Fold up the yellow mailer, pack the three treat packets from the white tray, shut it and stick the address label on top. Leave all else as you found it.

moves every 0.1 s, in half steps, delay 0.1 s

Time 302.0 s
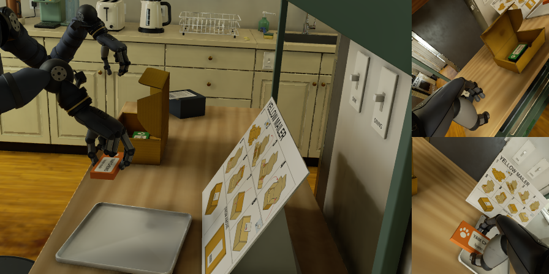C521 R448611511501600499600499493047t515516624i523578625m506578625r490542556l478542551e361582465 L427600673508600497407509535030t515476624i524430625m506430625r490460566l479461560e356610718

R453498635502492503500
R473498629
R491498626501496502500e592538566
R501500627e598536581
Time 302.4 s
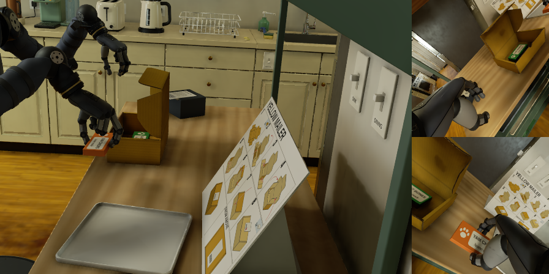C521 R441611536500600500600500497047t515516624i523578625m506578625r490542556l478542551e371589472 L427600673508600497407509535030t515476624i524430625m506430625r490460566l479461560e356610718

R505500629e598530593
R504500632
R506500631
R511500628
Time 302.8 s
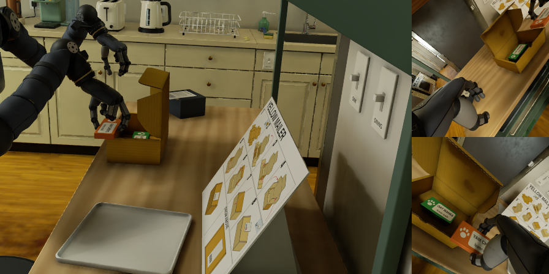C521 R442611565500600500600500498047t515516624i523578625m506578625r490542556l478542551e392595492 L427601673508600497407509535030t515476624i524430625m506430625r490460566l479461560e356610718

R520500624
R526502615
R519502572
Re508494516
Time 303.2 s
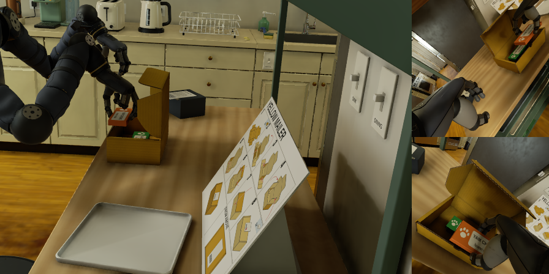C521 R446611590499600499600501498047t515516624i523578625m506578625r490542556l478542551e406597517 L427601673508600497407509535030t515476624i524430625m506430625r490460566l479461560e356610718

hold
R498500494
hold
hold
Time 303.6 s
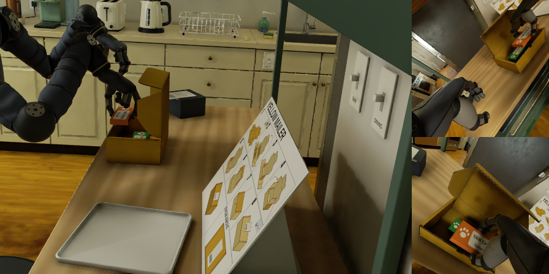C521 R447612591500600500600500498047t515516624i523578625m506578625r490542556l478542551e407596519 L427600673508600497407509535030t515476624i524430625m506430625r490460566l479461560e356610718

R501500502
hold
hold
hold
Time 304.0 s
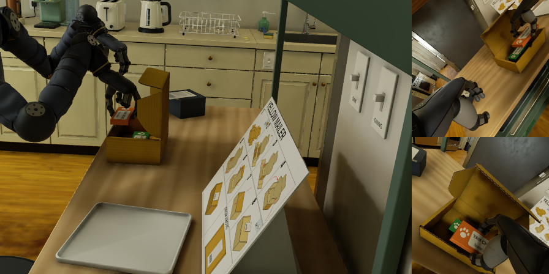C521 R447612591500600500600500498047t515516624i523578625m506578625r490542556l478542551e407596519 L427601673508600497407509535030t515476624i524430625m506430625r490460566l479461560e356610718

hold
R531520520
R558542536
R556564525
R539576508
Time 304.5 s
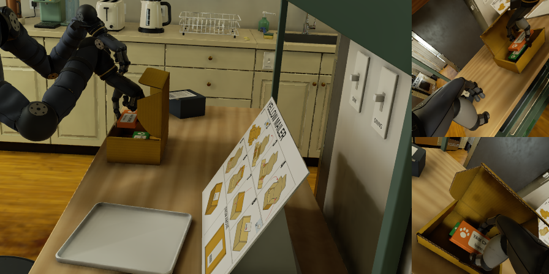C521 R453616595500600500600500498047t515516624i523578625m506578625r490542556l478542551e407597523 L427600673508600497407509535030t515476624i524430625m506430625r490460566l479461560e356610718

R521564498
R508544497
R502522499
hold
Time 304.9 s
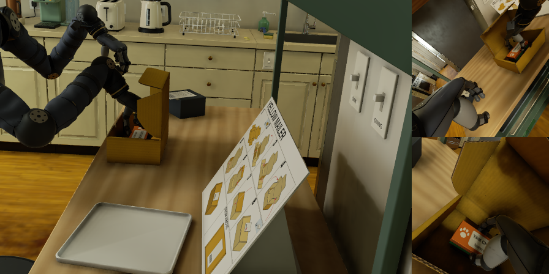C521 R459629596500600500600500498047t515516624i523577625m506577625r490542556l478542551e405602523 L427600673508600497407509535030t515476624i524430625m506430625r490460566l479461560e356610718

R500510500
hold
R502500499500500500500
hold
